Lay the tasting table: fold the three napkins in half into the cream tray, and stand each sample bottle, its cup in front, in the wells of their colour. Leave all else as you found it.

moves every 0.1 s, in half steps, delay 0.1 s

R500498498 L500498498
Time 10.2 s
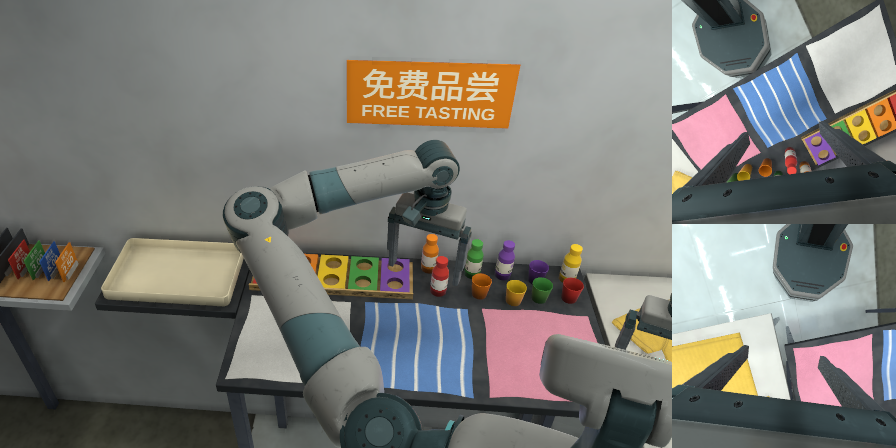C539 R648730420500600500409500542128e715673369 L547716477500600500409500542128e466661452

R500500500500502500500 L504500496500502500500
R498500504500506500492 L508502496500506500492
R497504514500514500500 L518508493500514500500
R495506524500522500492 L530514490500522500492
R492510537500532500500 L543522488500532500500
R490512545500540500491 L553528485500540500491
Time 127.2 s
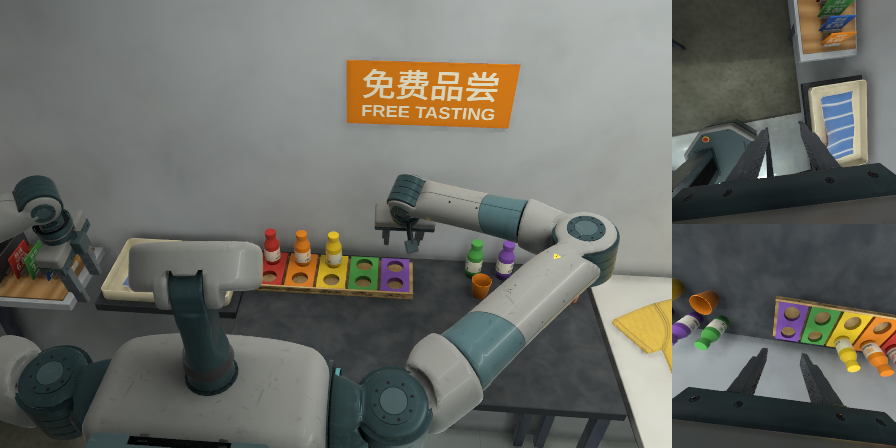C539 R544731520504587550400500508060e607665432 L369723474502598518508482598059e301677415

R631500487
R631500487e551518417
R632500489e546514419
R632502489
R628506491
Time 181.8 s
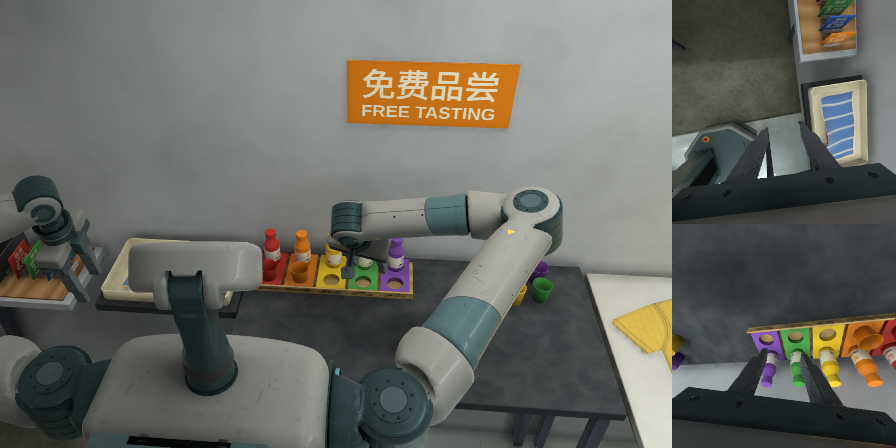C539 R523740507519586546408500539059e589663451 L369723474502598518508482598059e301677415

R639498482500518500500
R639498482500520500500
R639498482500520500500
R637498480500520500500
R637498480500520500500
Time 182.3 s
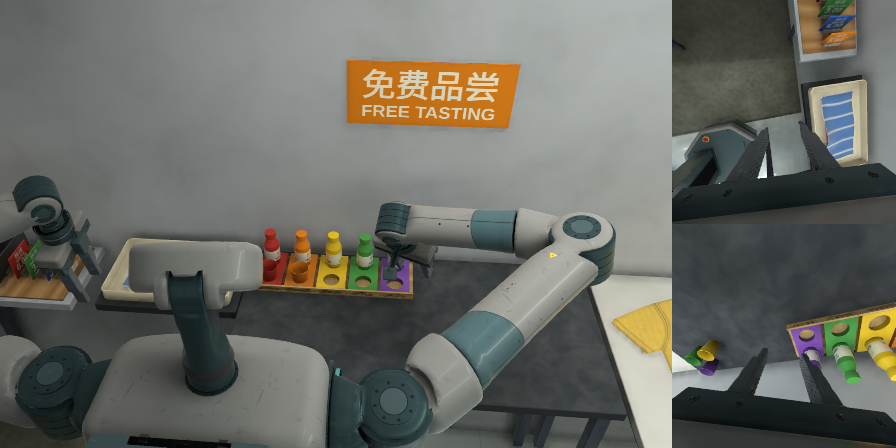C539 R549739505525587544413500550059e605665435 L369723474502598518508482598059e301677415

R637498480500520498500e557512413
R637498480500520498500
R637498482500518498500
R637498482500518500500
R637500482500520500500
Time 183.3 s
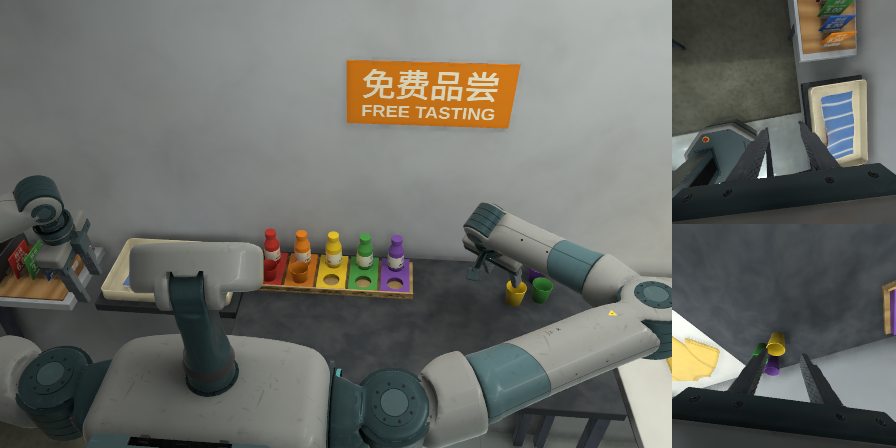C539 R600742500534587536428500569059e623674405 L370723474501598518508482598059e301677415

R539554520
R531554520
R521546517
R515534511
R508520508
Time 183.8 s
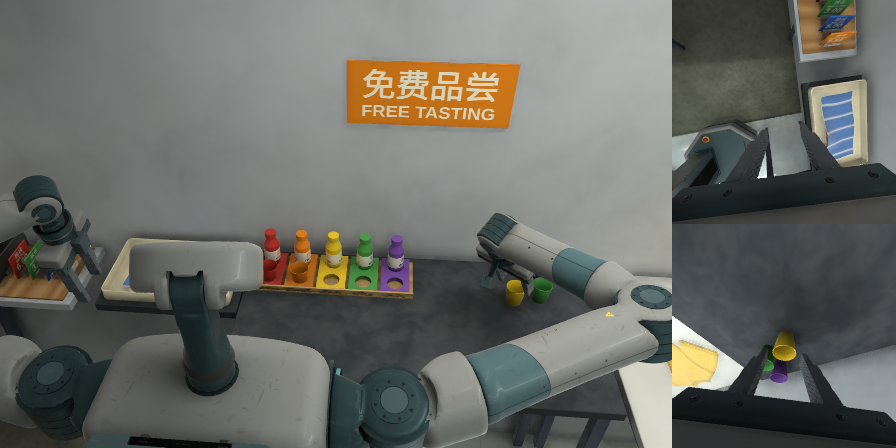C539 R607752503535587535429501570059e623675406 L369723474501598518508482598059e301677415

hold
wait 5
R498498498
hold
hold
R500502500
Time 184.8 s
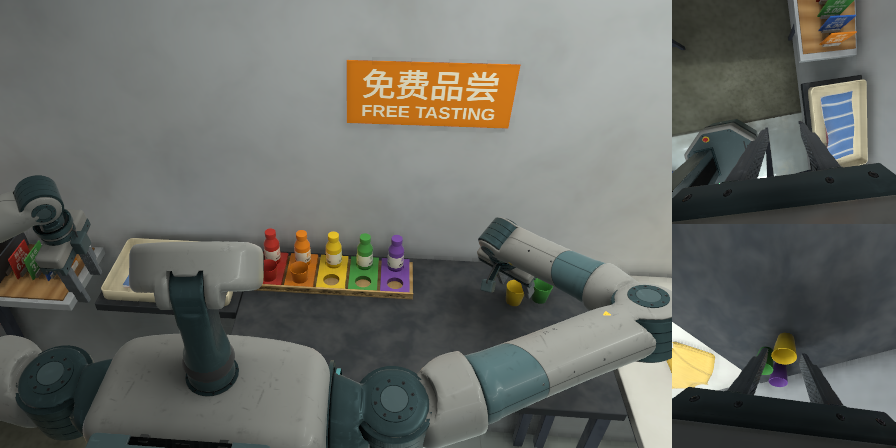C539 R608755505535587536429500570059e622676407 L369723474501598518508482598059e301677415

R502506502
R506514504
R508520506
R508520506
R506516506
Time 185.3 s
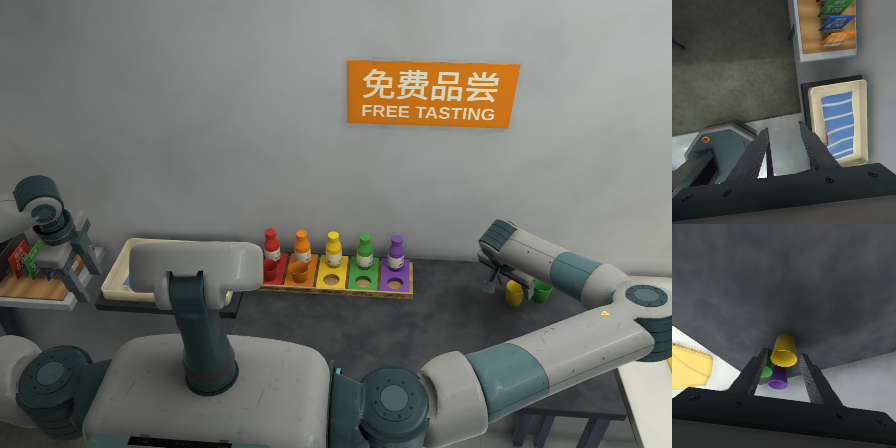C539 R609757505535587535429500570059e622677408 L369723474501598518508482598059e301677415

R504510504
hold
hold
R500498498500500500497
R500498498500500500496
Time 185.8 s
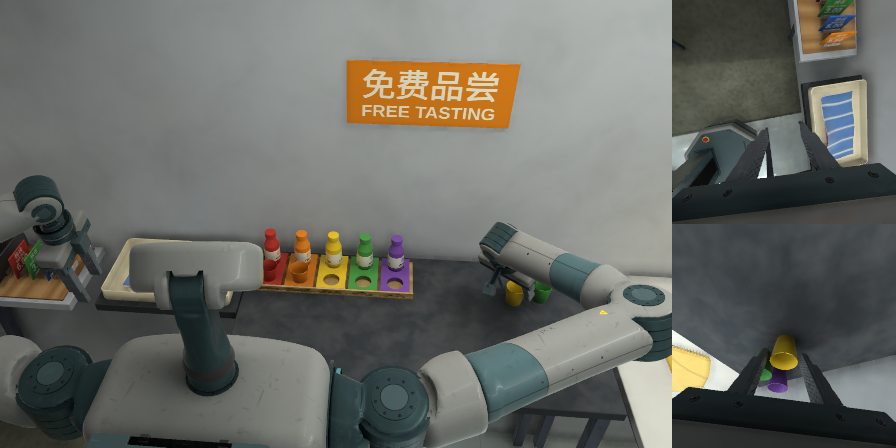C539 R610759506535587535429500570056e622678408 L369723474501598518508482598059e301677415

R500498498500500500497
hold
R500498498502500500497
hold
R500498498500500500497
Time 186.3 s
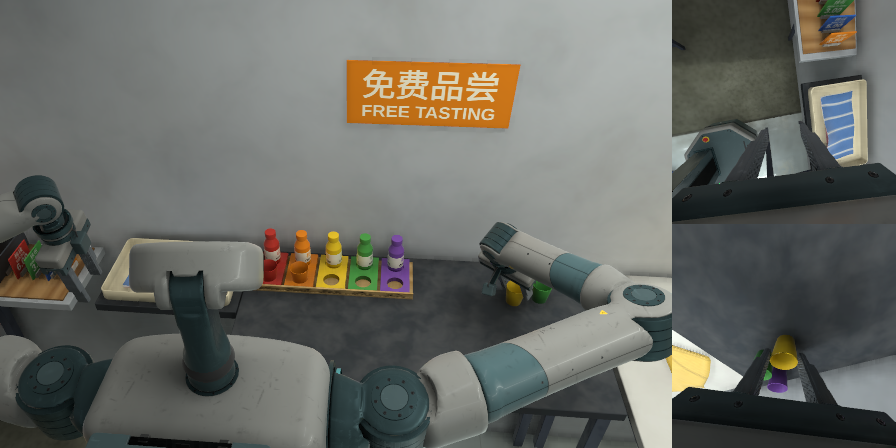C539 R610759506535586536429500570050e622678408 L369723474501598518508482598059e301677415

hold
R500498498500500500497
hold
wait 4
R500492498
R500484498
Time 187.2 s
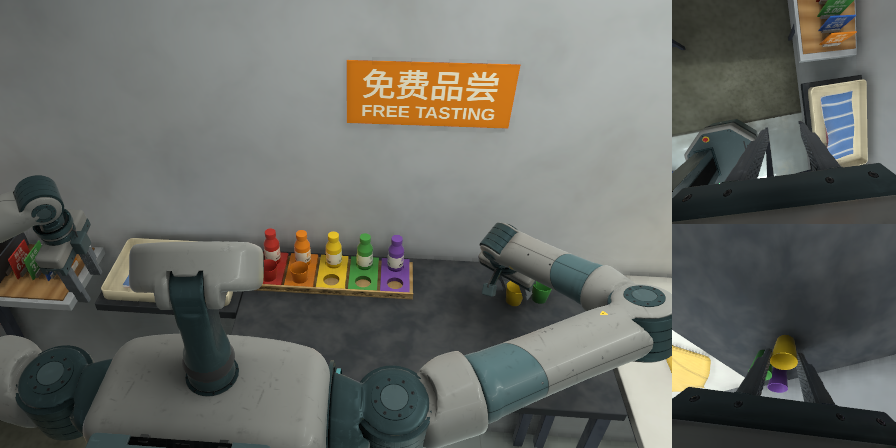C539 R610759506535586536429500570045e622678408 L369723474501598518508482598059e301677415

R500468500
R498454498
R498440498
R494432498
R482428499500498500500
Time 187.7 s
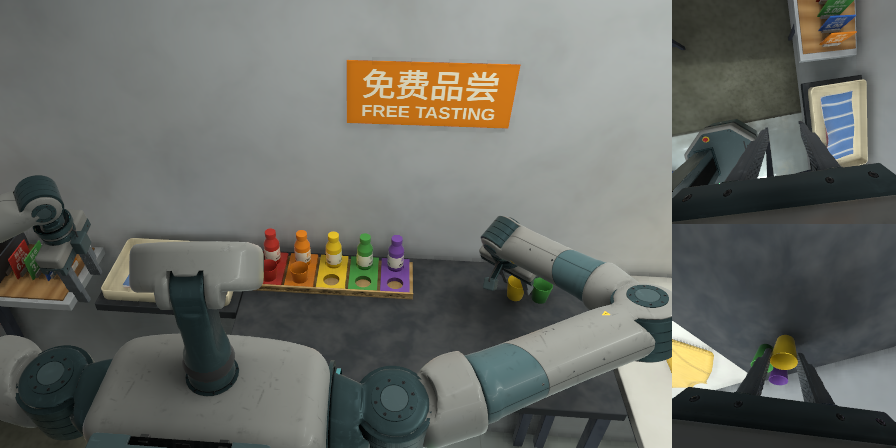C539 R610752506535586536429500570045e622676407 L369723474501598518508482598059e301677415

R464432502500496500500
R434446506500490500500e489474523
R408464507500484500500e484476535
R388480510500480500500e479478547
R378490509498478500500e473482558
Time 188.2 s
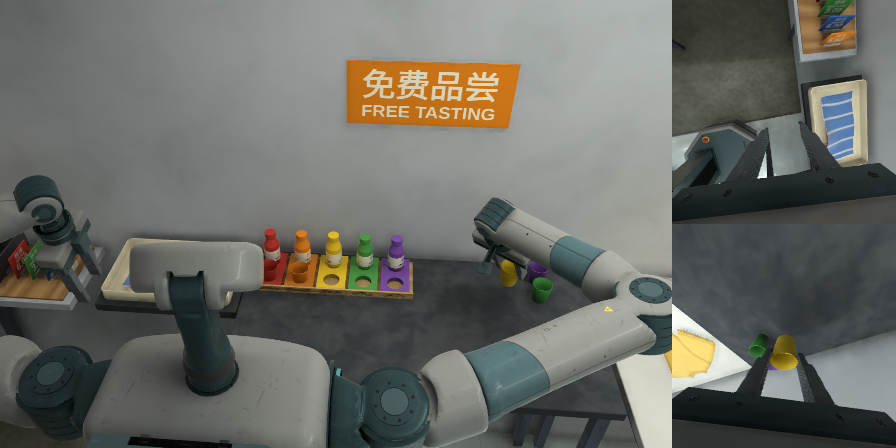C539 R602742507534586538426500567045e621672409 L370723474501598518508482598059e301677415

R376496509500478500500e471486560
R374498509500478500500e468488564
R374498509500478500500e464484566
R374498509500478502500
R374498511500478502500
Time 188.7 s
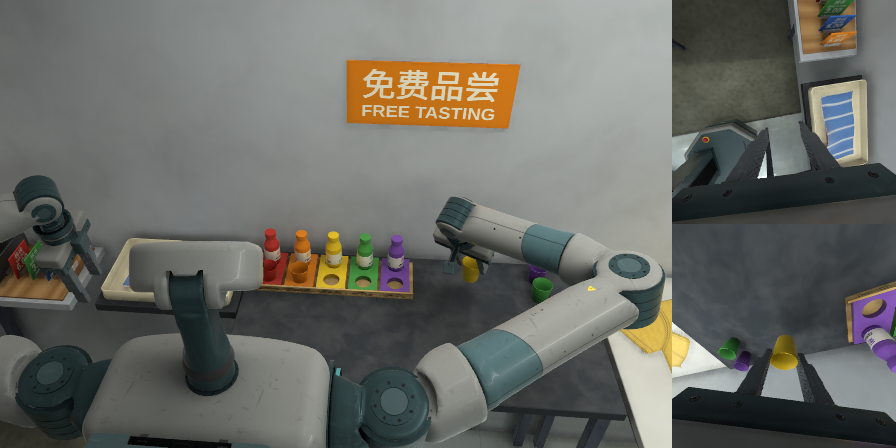C539 R576741509528586542416500555045e615668422 L369723474501598518508482598059e301677415

R372500511500478502500
R375500513500478500500
R373500513500478500500
R375500513500478500500e438488578
R375502515500478500500e436486576
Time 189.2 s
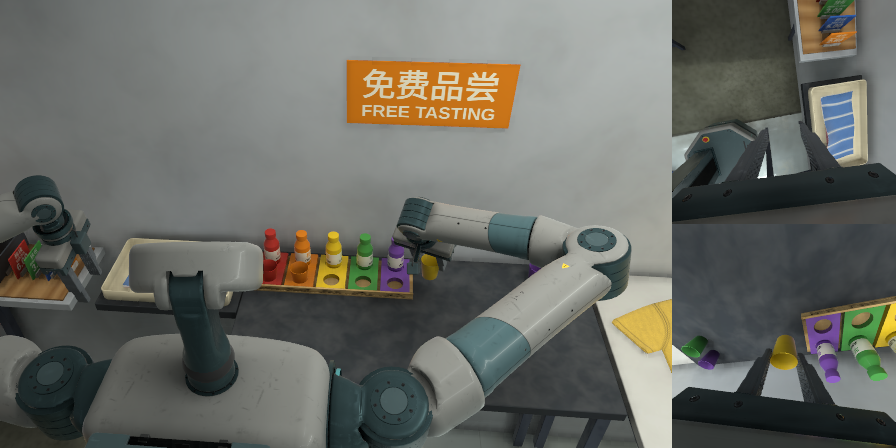C539 R552741512522586546409500542045e605667435 L369723474501598518508482598059e301677415

R375502515500478502500
R375502517500476502500
R375502517500476502500
R375502519500476500500
R375504519500476500500
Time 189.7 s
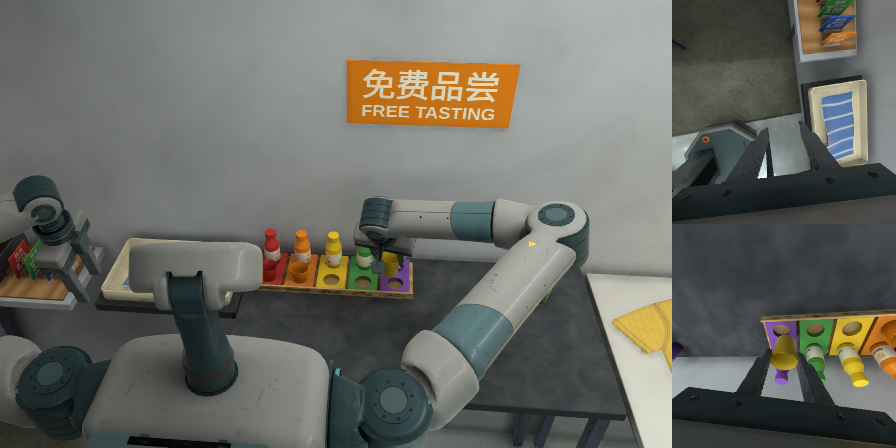C539 R531742515515587548405500530045e595665446 L369723474501598518508482598059e301677415

R375504519500476500500
R377506517500476502500e417502561
R381510517500476502500e417504557
R401522516500480502500e429512548
R425534512500486502500
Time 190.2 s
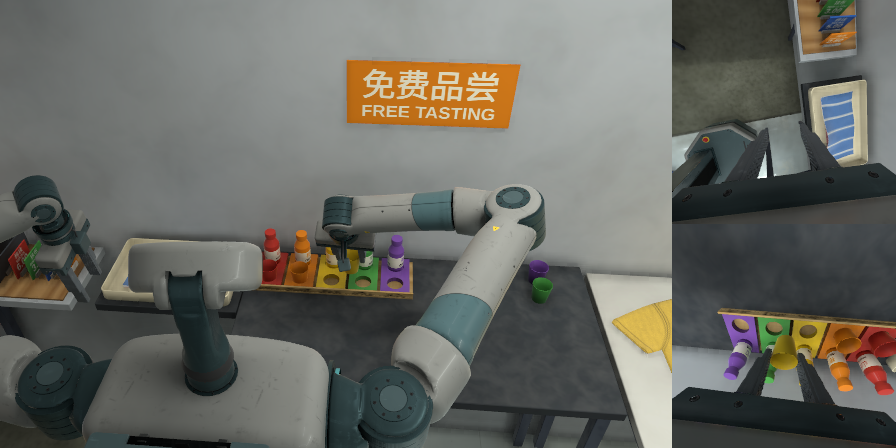C539 R507743519508587549401501515045e580665458 L369723474501598518508482598059e301677415

R455540511
R476540505502496500500
R490532503
R496522500502498500500
hold
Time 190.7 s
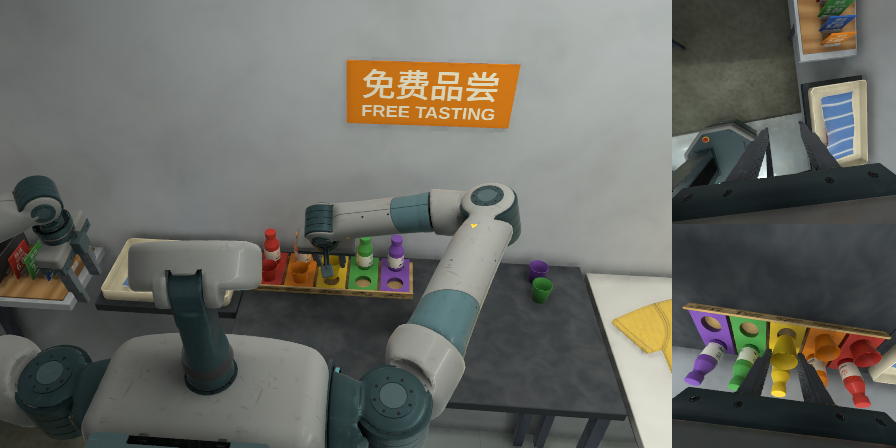C539 R497750521505587550400501509045e572669464 L369723474501598518508482598059e301677415

R502506498
hold
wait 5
R504498498
hold
hold
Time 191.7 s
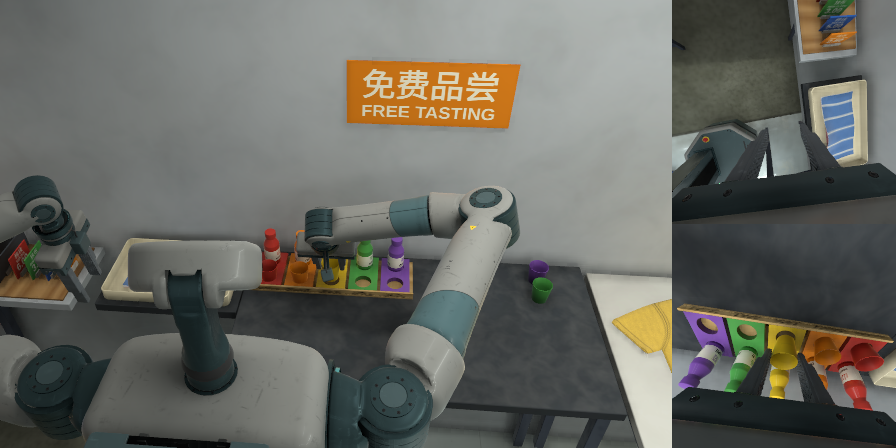C539 R497752521504587550400500508045e572670464 L369723474501598518508482598059e301677415

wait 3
R502502498
R502506498
R502510498
R502514498
R502516498
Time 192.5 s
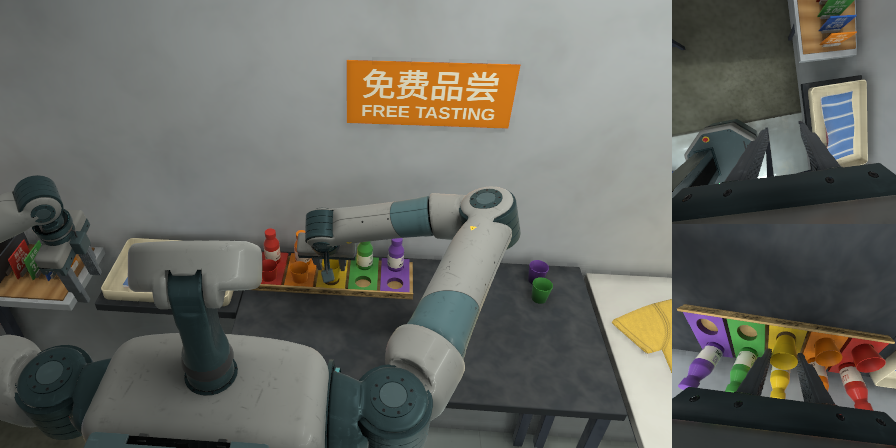C539 R497753521504586550400500508045e572671464 L369723474501598518508482598059e301677415

R502518498
R502518498
R500516498
R500512498
hold
